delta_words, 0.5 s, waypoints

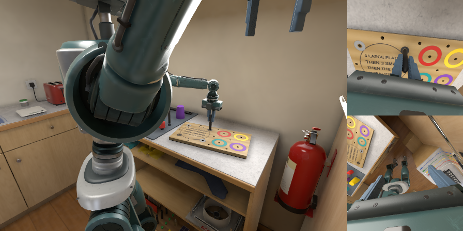R 202 -34 398, 0 100 0, 29 0 -96, 110. L 219 412 955, 0 100 0, 81 0 -58, 14. Base. Camera 1341, -1 37 93, 100 2 0

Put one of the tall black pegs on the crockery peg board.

R right 0 L down 8 ccw 8 close 14 B500500500
